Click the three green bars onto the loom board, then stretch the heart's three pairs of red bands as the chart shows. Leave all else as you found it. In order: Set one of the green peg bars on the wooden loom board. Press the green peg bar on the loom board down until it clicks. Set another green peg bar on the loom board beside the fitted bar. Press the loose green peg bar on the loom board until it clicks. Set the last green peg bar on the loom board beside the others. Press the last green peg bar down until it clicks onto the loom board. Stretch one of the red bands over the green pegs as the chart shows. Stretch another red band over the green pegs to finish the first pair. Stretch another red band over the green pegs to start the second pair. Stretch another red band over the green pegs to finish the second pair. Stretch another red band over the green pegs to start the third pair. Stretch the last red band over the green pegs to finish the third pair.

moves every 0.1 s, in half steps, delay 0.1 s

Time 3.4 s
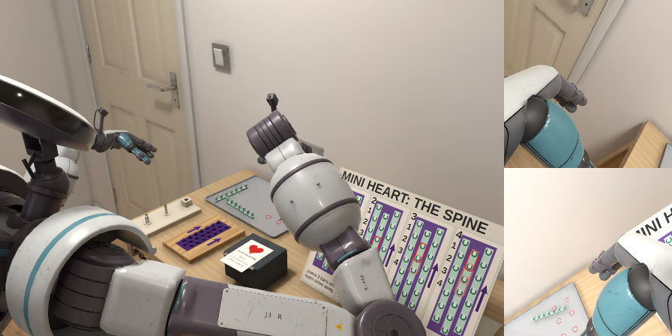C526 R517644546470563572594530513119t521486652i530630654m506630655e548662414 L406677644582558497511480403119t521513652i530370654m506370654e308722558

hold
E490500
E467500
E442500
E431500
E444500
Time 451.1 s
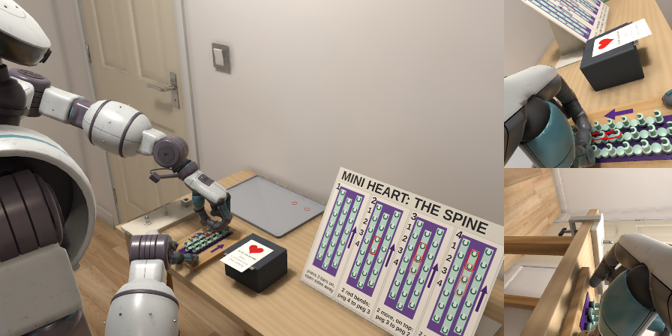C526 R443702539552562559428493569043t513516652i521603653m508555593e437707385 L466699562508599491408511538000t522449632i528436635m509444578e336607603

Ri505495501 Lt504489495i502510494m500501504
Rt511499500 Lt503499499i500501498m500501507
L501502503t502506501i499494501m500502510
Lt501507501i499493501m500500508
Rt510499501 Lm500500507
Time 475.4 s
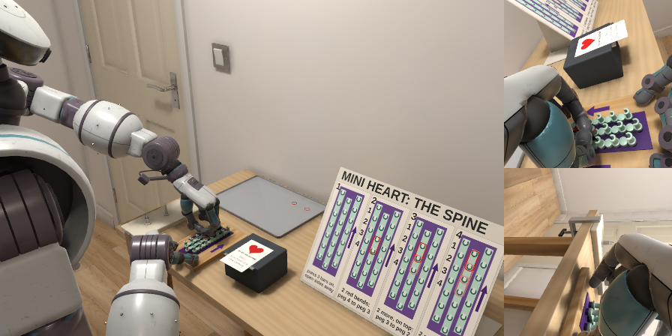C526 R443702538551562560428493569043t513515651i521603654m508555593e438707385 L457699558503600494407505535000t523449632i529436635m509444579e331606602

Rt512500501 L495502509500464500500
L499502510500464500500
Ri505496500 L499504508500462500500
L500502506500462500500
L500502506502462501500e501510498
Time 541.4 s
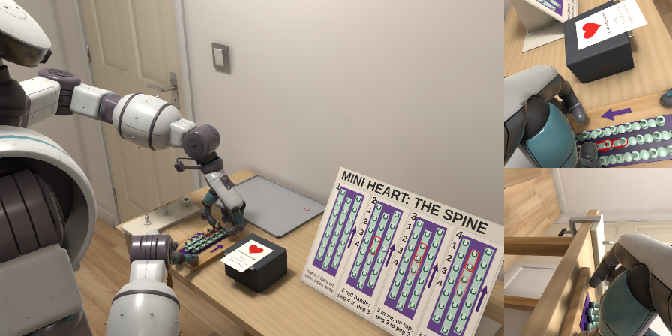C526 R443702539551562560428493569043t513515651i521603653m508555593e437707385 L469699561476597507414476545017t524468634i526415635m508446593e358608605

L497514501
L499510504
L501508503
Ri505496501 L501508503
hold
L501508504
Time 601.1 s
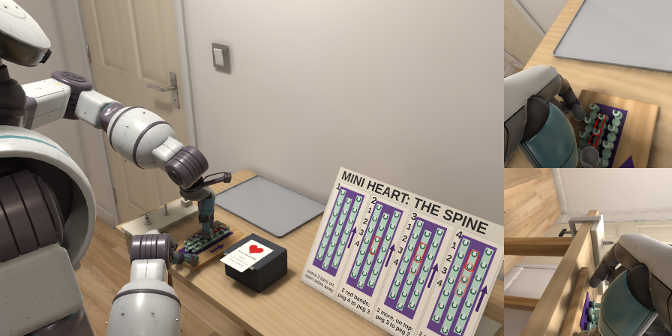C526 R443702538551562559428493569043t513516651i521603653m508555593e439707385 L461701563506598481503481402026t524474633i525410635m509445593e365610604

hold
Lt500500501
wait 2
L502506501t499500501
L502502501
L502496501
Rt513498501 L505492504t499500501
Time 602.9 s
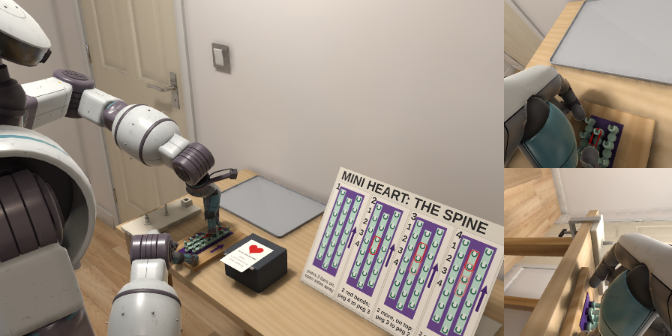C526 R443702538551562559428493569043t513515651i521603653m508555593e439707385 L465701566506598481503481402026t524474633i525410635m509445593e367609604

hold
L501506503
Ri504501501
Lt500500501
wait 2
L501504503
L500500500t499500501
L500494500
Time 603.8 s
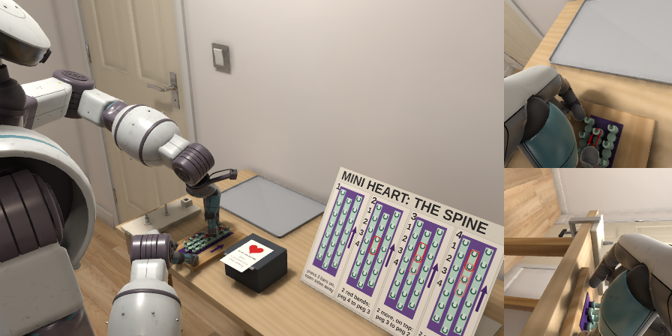C526 R443702538551562560428493569043t513515651i521603653m508555593e439707385 L465701566506598481503481402026t524474633i525410635m509445593e366610604

R503524503 L501484503
R504496501 L501460504t500500499
R505462498t515495502i504504502 L495438502500502500500t501502499i500498500e485468506
R510430478t511491502i501506501 L485442501508510496500t499505504i498495505e475466506
R512414453t501490501i497507500 L475460500513520492500t498508511i498494510
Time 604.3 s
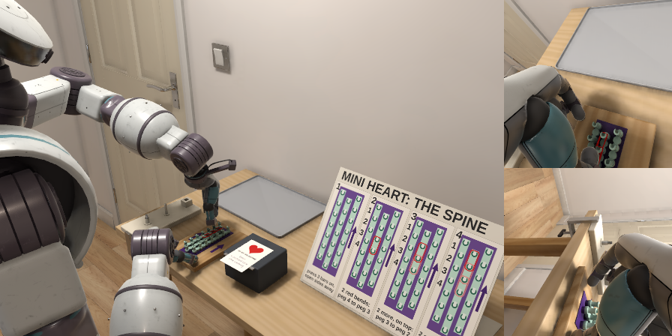C526 R443698538550564558428495569046t524513652i525605654m508555593e441707388 L464693567506598481502481402026t524474633i525409635m509445593e364606605

R516420434t495494500 L466476501518526491500t496509515i497494513
R522430429i497502500e529488470 L463484502518530489500t498509514i498491514
R520446441e522490472 L463490504518530489500t501511509i499492509
R515462457t498500500e520492479 L461492503518530489500t502510505i500489505
R508480477e512496489 L459490503518530489500t502507501
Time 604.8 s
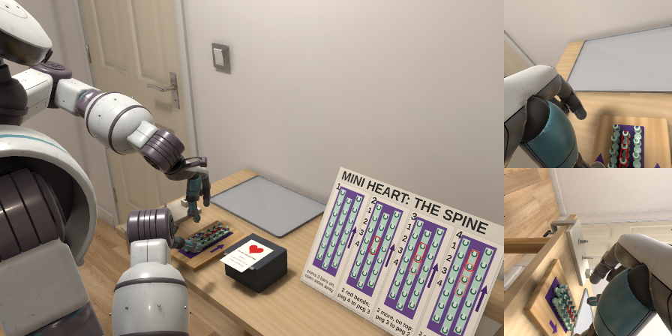C526 R448678522550564558427494568058t522504653i522612655m508555593e448704382 L456685568512599495477498403047t521489652i521395653m509445593e350602606

Re503500497 L459490503519528488500t502503500
L458490505519528488500t501502500
R500502500 L458492505519530488500t498501500
L463492504517528489500
L476496502509518492500
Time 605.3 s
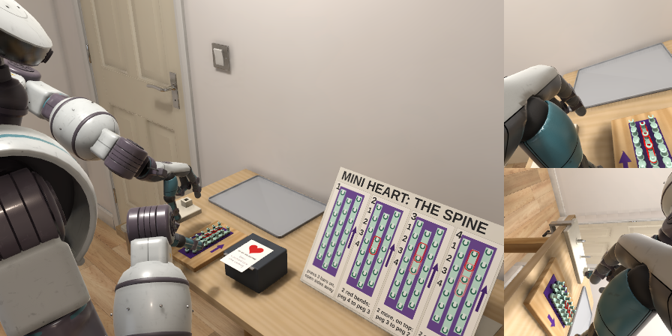C526 R449675520550565558428495569058t521504653i521612655m508555593e450703381 L445681569523597509452519415058t523496653i521388655m509445593e327600602

L493500502503506497500
hold
hold
hold
hold
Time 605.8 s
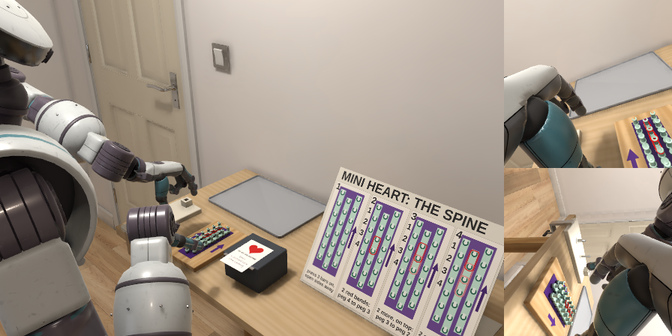C526 R449676519550565558428495569058t521504653i521612655m508555593e450703381 L443680570526596512446525420058t521496653i521388655m509445593e319600600

hold
R500494500e520488496 L503488503501500498500
R502476501501500498500e558458490 L525436519505500491500e482500490
R504456501e580426488 L545384530512500485500e475494485
R504448501503500499500e581410486 L544362532512500483500e477488481
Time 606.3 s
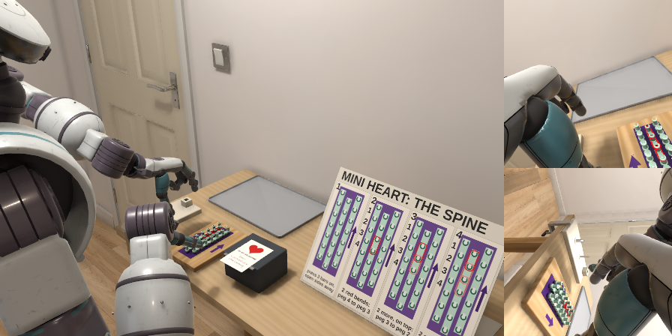C526 R449673520551564558428495569058t521504653i521612655m508555593e456700381 L445675571529595513447527420058t521496653i521388655m509445593e318599599

R502446501e572410489 L535372527512500485500e479490482
R498454499e559414489 L523404519508500490500e481500481
R498468499499498502500e546416482 L509446510501500496500e484510478
R496492499497498503500e534430476 L496504499497500503500e483532475
R497508497e520462484 L460600474488500517500e474556472
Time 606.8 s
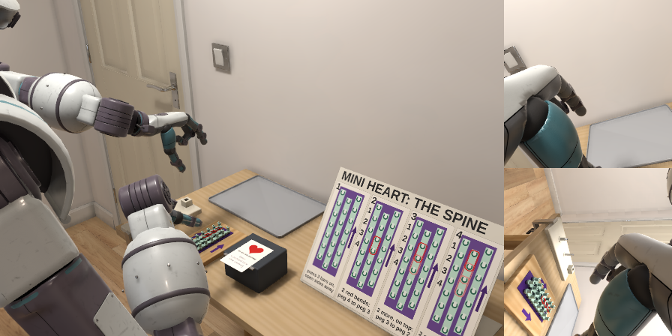C526 R449659520551563558428495569058t521504653i521612655m508555593e473676378 L453645577539590520450538422058t521496653i521388655m509445593e313595595

Re509490492 L432656453483500526500e469560472
L442618461487500521500e477540481
L477532486
hold
hold
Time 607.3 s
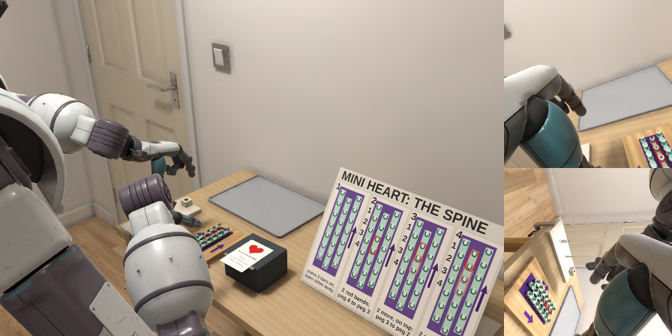C526 R449660519550564558427495569058t521504653i521612655m508555593e476671375 L442666570527596512446525420058t521496653i521388655m509445593e308604590

hold
hold
hold
hold
R500500500
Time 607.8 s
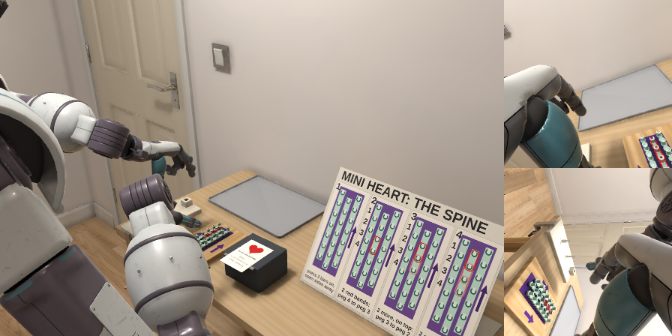C526 R449661519550564558427495569058t521504653i521612655m508555593e476671375 L443666570526596511446524420058t521496653i521388655m509445593e308604590

hold
hold
hold
hold
hold
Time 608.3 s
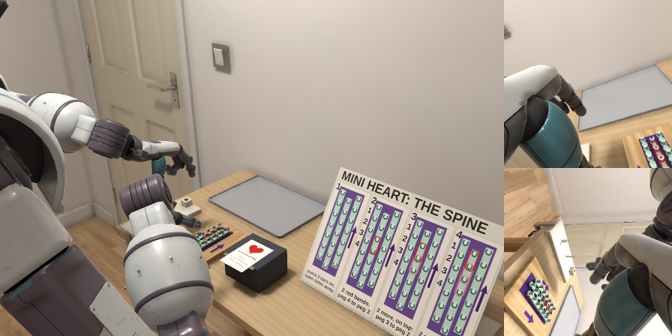C526 R449661519550564558427495569058t521504653i521612655m508555593e476671375 L443666570526596511446524420058t521496653i521388655m509445593e308604590

hold
hold
hold
hold
hold
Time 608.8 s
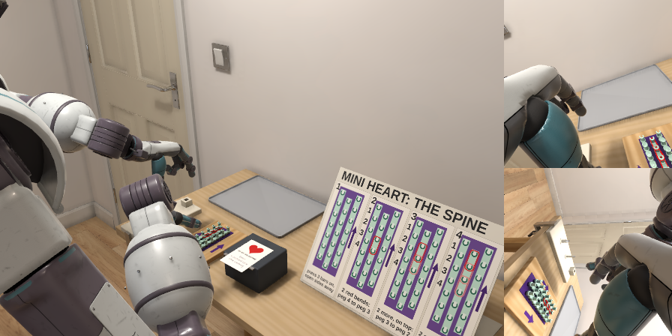C526 R449661519550564558427495569058t521504653i521612655m508555593e476671375 L443666570526596511446524420058t521496653i521388655m509445593e308604590

done
